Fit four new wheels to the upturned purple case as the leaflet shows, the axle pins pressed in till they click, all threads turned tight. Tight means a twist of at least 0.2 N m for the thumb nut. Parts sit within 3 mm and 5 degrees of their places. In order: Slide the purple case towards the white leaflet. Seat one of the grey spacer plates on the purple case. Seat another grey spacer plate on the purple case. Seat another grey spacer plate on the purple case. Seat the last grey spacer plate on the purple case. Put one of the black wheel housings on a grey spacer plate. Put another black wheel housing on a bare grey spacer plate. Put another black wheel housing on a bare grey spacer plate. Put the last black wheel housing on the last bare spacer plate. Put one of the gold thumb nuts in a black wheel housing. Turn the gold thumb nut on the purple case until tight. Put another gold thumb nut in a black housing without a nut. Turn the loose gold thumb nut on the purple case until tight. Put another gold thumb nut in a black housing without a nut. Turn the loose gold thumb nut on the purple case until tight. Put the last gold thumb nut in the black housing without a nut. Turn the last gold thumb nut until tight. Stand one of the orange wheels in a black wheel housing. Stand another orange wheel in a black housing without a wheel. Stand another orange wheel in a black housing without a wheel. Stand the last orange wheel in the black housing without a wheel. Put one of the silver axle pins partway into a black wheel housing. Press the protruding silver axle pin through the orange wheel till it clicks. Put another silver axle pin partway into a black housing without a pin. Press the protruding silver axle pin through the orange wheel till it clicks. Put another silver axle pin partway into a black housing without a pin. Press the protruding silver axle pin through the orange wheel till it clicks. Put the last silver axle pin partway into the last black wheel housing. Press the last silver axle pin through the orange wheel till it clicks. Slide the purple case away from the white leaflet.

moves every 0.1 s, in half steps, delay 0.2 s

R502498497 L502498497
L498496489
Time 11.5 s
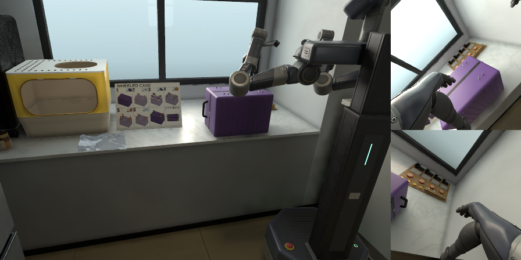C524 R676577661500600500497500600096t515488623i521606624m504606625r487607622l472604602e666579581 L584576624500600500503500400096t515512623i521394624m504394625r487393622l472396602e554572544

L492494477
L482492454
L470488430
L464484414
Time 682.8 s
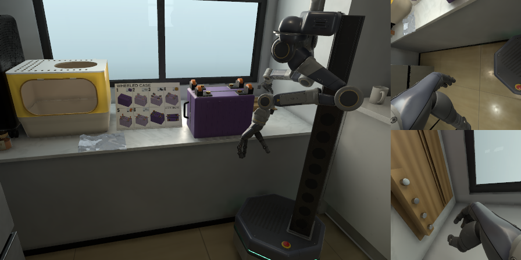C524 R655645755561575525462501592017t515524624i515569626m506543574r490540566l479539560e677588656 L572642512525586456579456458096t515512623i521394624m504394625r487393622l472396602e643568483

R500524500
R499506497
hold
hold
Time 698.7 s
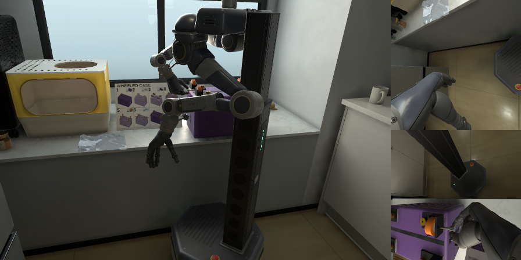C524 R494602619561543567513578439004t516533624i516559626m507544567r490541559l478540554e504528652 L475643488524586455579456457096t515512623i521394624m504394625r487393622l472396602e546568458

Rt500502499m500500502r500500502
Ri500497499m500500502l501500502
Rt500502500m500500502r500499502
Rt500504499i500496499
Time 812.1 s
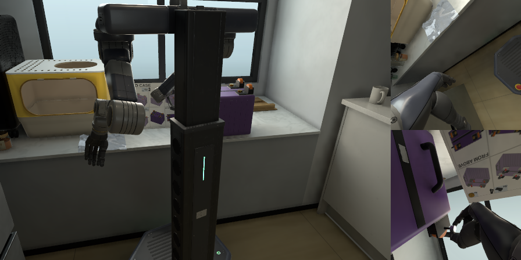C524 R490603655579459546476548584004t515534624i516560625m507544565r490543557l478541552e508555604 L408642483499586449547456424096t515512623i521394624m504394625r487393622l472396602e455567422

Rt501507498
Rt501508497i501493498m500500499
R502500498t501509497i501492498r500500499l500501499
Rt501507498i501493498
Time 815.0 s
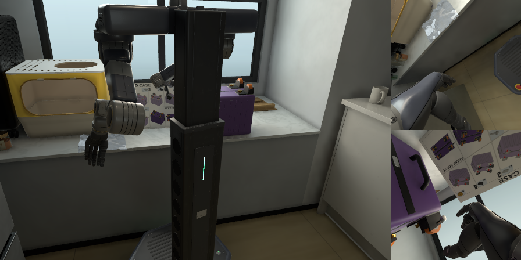C524 R487594653579494560451553569054t514499624i515594625m507543574r490541566l479539559e523541610 L408642483499586449547456424096t515512623i521394624m504394625r487393622l472396602e455567422

R518476500465482537500
R518476502463482537500
R518482502461482537500
R520484504461480537500e601480464
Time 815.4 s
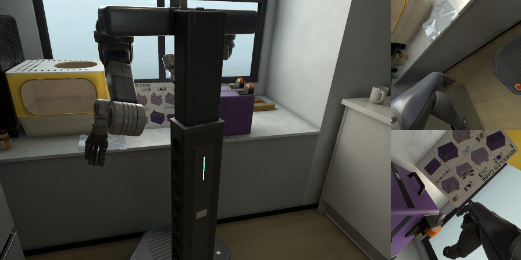C524 R490591654566533567428551547055t514499624i515595625m507543574r490541566l479539559e547533608 L409642483499586449547456424096t515512623i521394624m504394625r487393622l472396602e455568421

R520486506459480535500
R518486506459482531500
R518490506459484529500
R518490508457482529500
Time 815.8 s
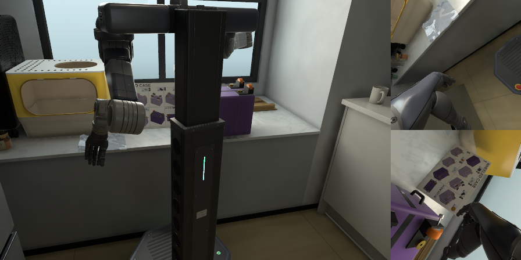C524 R493589655544567560411540521055t514499624i515595625m507543574r490541566l479539559e566529600 L409642483499586449547456424096t515512623i521394624m504394625r487393622l472396602e455567422

R518492508455482527500
R518494508455482527500
R518496506453482525500
R516498506452482523500
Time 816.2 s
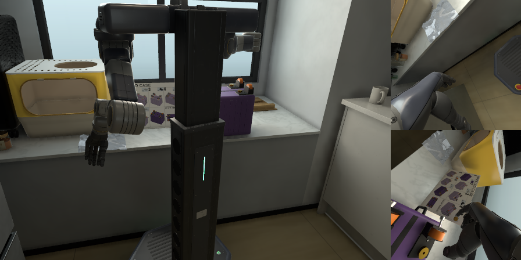C524 R496588656521590538403524498055t514499624i515595625m507543574r490541566l479539559e572534595 L409642483499586449547456424096t515512623i521394624m504394625r487393622l472396602e455567422

R512500506456482519500
R510502506462484517500
R508502504472488511500
R506502500482492506500
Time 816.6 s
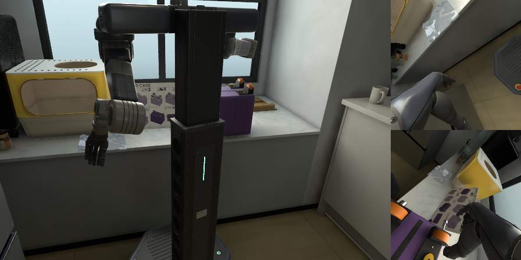C524 R498588657503600508402505481055t514499624i515595625m507543574r490541566l479539559e565541599 L409642483499586449547456424096t515512623i521394624m504394625r487393622l472396602e455567422

hold
R500500496498500500500
hold
hold
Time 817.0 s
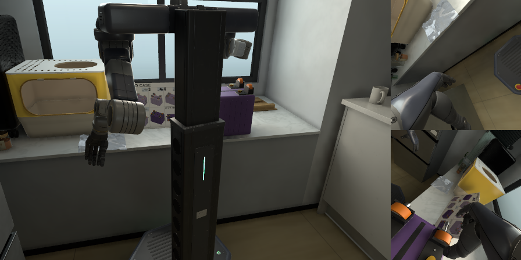C524 R499589657500600500403500477055t514499624i515595625m507543574r490541566l479539559e562542601 L409642483499586449547456424096t515512623i521394624m504394625r487393622l472396602e455567422

hold
R500508498
R500520498
R500534496
R500542496
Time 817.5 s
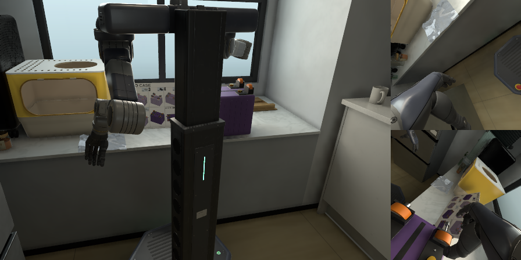C524 R499590657500600500403500477055t514499624i515595625m507543574r490541566l479539559e561543601 L409642483499586449547456424096t515512623i521394624m504394625r487393622l472396602e455567422

R502538496e500514498
R500530498
R500524498
R498520496
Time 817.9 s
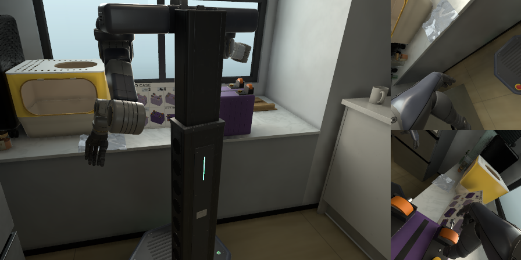C524 R499599657500600500403500477055t514499624i515595625m507543574r490541566l479539559e561547600 L409642483499586449547456424096t515512623i521394624m504394625r487393622l472396602e455567422

R500514496
R500508498
hold
R498500498
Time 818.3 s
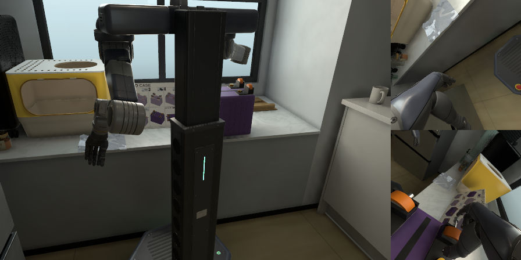C524 R499603657500600500403500477055t514499624i515595625m507543574r490541566l479539559e561549600 L409642483499586449547456424096t515512623i521394624m504394625r487393622l472396602e455567422

hold
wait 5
R500496496
hold
hold
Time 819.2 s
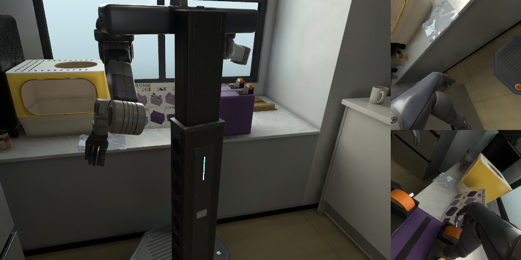C524 R499604657500600500403500477055t514499624i515595625m507543574r490541566l479539559e561549600 L409642483499586449547456424096t515512623i521394624m504394625r487393622l472396602e455567422

hold
Rt500510500i500491500
R498498498t500514500i500488500
Rt500514500i500488500
Rt501500500i500493500
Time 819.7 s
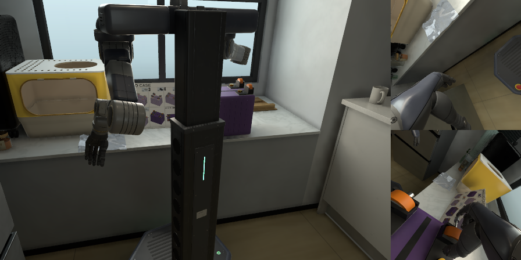C524 R499603657500600500403500477044t514506624i515587625m507543574r490541566l479539559e561549600 L409642483499586449547456424096t515512623i521394624m504394625r487393622l472396602e455567422

Rt501509500i501492500m500500499r500500499l500500499
Rt501523498i502480498m500500497r500500497l500500497
Rt502537494i503468494
Rt503540492i504465492m500500497r500500497l501500497
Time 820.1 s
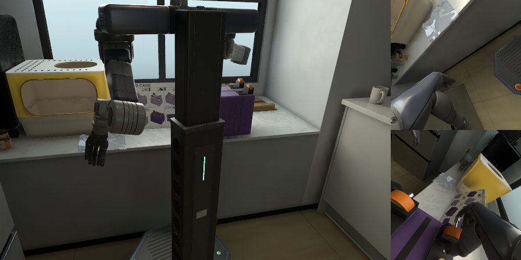C524 R499603657500600500403500477041t515507624i515584625m507543573r490541565l479539558e561549600 L409642483499586449547456424096t515512623i521394624m504394625r487393622l472396602e455567422

Rt503541490i504464491m500500497r500500497l501501498
Rt503541490i503470492m500500497l501501498
Rm500500497r500500497l500500498
Rt503539490m500500497l500500498
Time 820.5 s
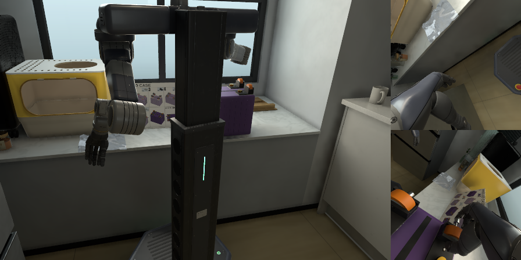C524 R499603657500600500403500478034t515511624i516577625m507543569r490541561l479540555e561549600 L409642483499586449547456424096t515512623i521394624m504394625r487393622l472396602e455567422

Rt504539490i504470492m500500497r500501497l500500498
Rm500500497l500501498
Rm500500497r500501498
Rm500501498l500501499
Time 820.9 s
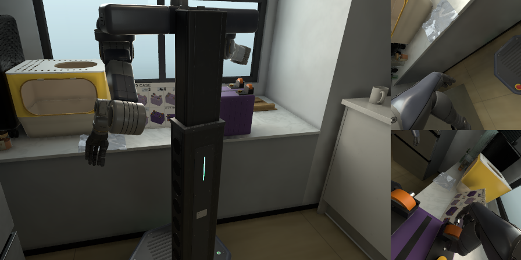C524 R499603657500600500403500478033t515512625i516577625m507543565r490541558l479540552e561549600 L409642483499586449547456424096t515512623i521394624m504394625r487393622l472396602e455567422

Rt503539490r499501499l500501499
Rm500502499r499501499
Rm500501499
Rr500501499
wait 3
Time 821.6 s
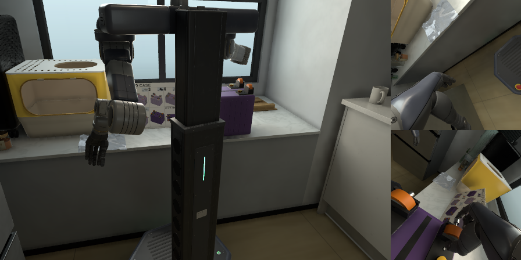C524 R499603657500600500403500478034t515512625i516577625m507545562r490543556l478542551e561549600 L409642483499586449547456424096t515512623i521394624m504394625r487393622l472396602e455567422

hold
hold
hold
hold
hold
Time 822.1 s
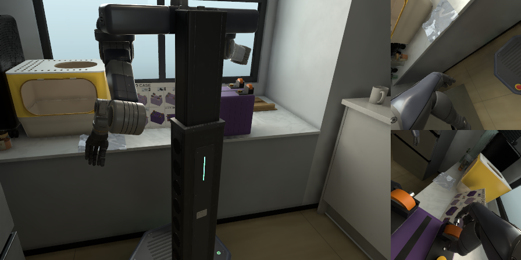C524 R499603657500600500403500478034t515512625i516577625m507545562r490543556l478542551e561549600 L409642483499586449547456424096t515512623i521394624m504394625r487393622l472396602e455567422

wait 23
R494500496500498500500
hold
R496498496t504539489
R498498498
R500496498
R502496498t503538490
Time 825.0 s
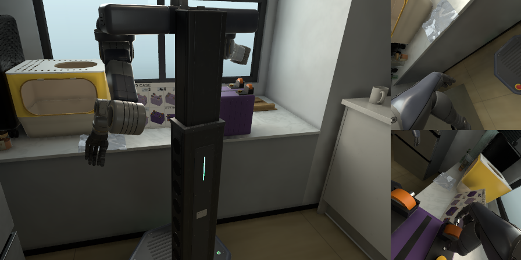C524 R500603657500600500403500477033t516513624i516577625m507545562r490543556l478542551e560549600 L409642483499586449547456424096t515512623i521394624m504394625r487393622l472396602e455567422

R502496498i503469492
R500494498t502535490i502477493
R500492496
R500492498i502477493
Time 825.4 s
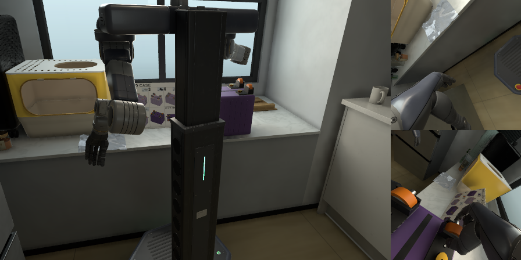C524 R501603658500600500403500477026t517518624i516571625m507545562r490543556l478542551e561549600 L409642483499586449547456424096t515512623i521394624m504394625r487393622l472396602e455567422

R502492498
R502492498i503476493
hold
hold
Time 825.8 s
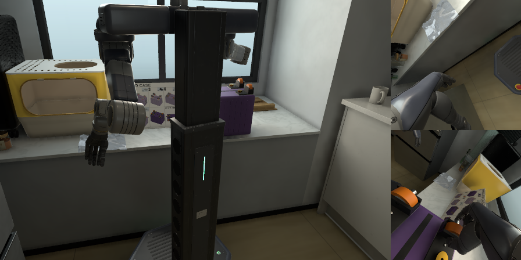C524 R501603658500600500403500477025t516519624i515572625m507545562r490543556l478542551e561549600 L409642483499586449547456424096t515512623i521394624m504394625r487393622l472396602e455567422

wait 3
Rt501531490i504474492
hold
hold
Rt500516497i501486497
R500492496498500498500t499500500i499500500
Rt500498500i499501500
Rt500497500i500502500
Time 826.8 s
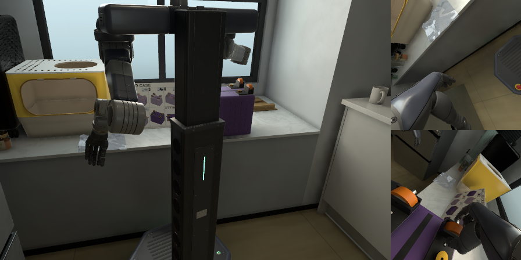C524 R501603658500600500403499477025t517519624i516573625m507545562r490543556l478542551e561548600 L409642483499586449547456424096t515512623i521394624m504394625r487393622l472396602e455567422

Rt500497500i500503500
R500500498t500492500i500507500m500499503r500499502l500499501
R500498498502500500500i500508500m500499506r500497503l500500503
R500492498t499496500i499505500r500498506l500499504
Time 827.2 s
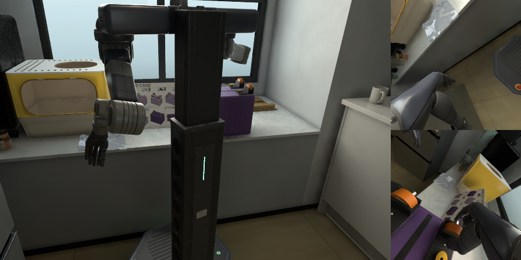C524 R501602658500600499403500477031t516515624i516577625m507545562r490543556l478542551e560548600 L409642483499586449547456424096t515512623i521394624m504394625r487393622l472396602e455567422

R500478498m500500506r500499504l501497504
R500466496m500500506l501498505
R500454496r500500502e506472504
R500448498r500500502
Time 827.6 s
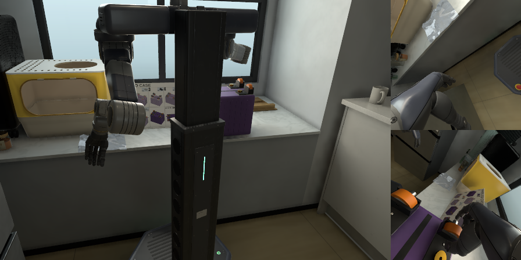C524 R501599658500600500403500477039t515510624i515584625m507544570r490540561l478539556e561546600 L409642483499586449547456424096t515512623i521394624m504394625r487393622l472396602e455567422

R500456498m500500501r500500502l500500502
R498470496r500500502
R500484498r500500502
R500494498r500500502
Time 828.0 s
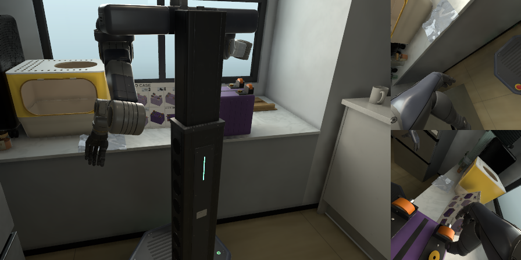C524 R501590658500600500403500477039t515510624i515584625m507544574r490540564l478539559e562542601 L409642483499586449547456424096t515512623i521394624m504394625r487393622l472396602e455567422

hold
hold
R498496494502506500500t500496500i501504500
R498494490504514500500t500489500i501511500
